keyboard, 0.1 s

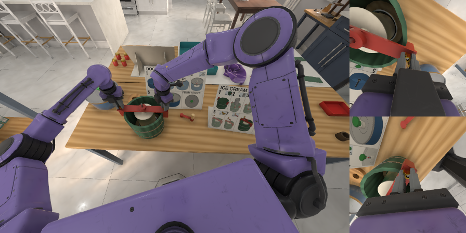R -54 521 394, 0 100 0, 63 0 -78, 15. L -309 521 403, -1 100 0, -98 -1 -18, 15. Base. Head -16 58. Camera 739, 0 84 54, 100 0 0

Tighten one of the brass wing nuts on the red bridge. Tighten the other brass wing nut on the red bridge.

R> e13 x15 L> e13 x15
